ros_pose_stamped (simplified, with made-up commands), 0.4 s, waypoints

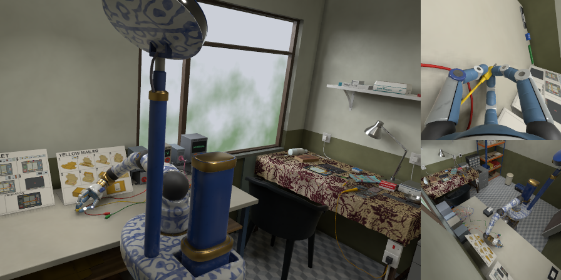R 593 203 35, -32 82 -48, 73 54 43, 9, tips 0 -14 146, 8 5 143, -11 7 145. Base. Camera -874 604 818, 75 -61 -26, -61 -79 9
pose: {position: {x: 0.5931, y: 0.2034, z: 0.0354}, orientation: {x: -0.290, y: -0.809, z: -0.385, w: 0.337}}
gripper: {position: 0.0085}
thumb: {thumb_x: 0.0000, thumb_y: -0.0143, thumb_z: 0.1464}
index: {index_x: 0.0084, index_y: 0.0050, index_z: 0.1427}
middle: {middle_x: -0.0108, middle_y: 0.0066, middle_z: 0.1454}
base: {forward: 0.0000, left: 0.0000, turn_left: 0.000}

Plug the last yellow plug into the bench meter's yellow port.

pose: {position: {x: 0.5932, y: 0.2037, z: 0.0494}, orientation: {x: -0.290, y: -0.809, z: -0.385, w: 0.337}}
gripper: {position: 0.0006}
thumb: {thumb_x: 0.0000, thumb_y: -0.0087, thumb_z: 0.1441}
index: {index_x: 0.0083, index_y: 0.0048, index_z: 0.1427}
middle: {middle_x: -0.0061, middle_y: -0.0003, middle_z: 0.1419}
